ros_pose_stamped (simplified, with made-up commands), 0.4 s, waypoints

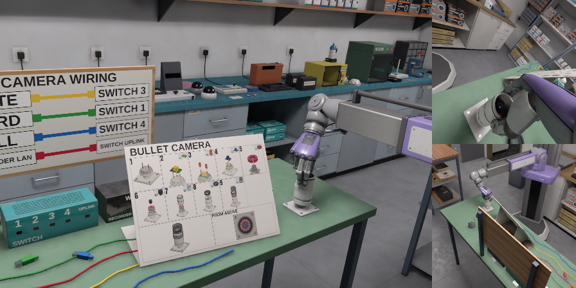R 620 -215 107, 0 0 -100, -3 100 0, 49, tips 15 14 122, 24 78 123, 6 78 123, -8 29 64, -17 31 56. Base. Camera 300 890 604, 47 -81 -35, -85 -53 8
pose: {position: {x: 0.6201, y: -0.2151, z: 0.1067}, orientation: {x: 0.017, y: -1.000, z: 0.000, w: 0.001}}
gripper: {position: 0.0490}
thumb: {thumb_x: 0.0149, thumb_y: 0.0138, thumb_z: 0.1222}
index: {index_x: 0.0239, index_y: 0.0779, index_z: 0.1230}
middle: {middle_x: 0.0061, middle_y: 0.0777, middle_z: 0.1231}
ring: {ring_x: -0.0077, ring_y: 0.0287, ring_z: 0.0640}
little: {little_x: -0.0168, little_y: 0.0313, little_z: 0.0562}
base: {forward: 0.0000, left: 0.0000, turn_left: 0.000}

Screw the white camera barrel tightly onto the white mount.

pose: {position: {x: 0.6194, y: -0.2149, z: 0.1038}, orientation: {x: -0.004, y: -1.000, z: 0.000, w: 0.000}}
gripper: {position: 0.0340}
thumb: {thumb_x: 0.0157, thumb_y: 0.0327, thumb_z: 0.1182}
index: {index_x: 0.0227, index_y: 0.0668, index_z: 0.1220}
middle: {middle_x: 0.0060, middle_y: 0.0676, middle_z: 0.1209}
ring: {ring_x: -0.0078, ring_y: 0.0287, ring_z: 0.0626}
little: {little_x: -0.0162, little_y: 0.0313, little_z: 0.0568}
